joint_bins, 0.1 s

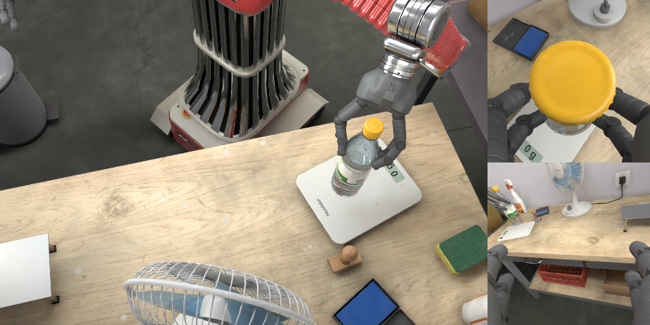R joints 58 23 -15 118 86 -82 91, 510 -32 252, 21 92 -33, 93 -29 -21, 126, tips 18 -74 147, 18 74 147, -18 74 147, -18 -74 147. L joints -26 59 86 128 -102 104 -70, 322 600 192, 60 20 -78, 33 -94 1, 45, tips 19 31 146, 18 -31 146, -18 -31 146, -18 31 146. Torso joints 286. Camera 739 707 940, -32 -30 -90, -68 73 0

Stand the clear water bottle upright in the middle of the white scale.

129 128 128 128 128 128 129 255 128 128 128 128 128 128 128 128 128 128 128 128 118 123 135 127 131 123 123 62 128 128 128 128 128 128 128 128 128 128 128 128 127
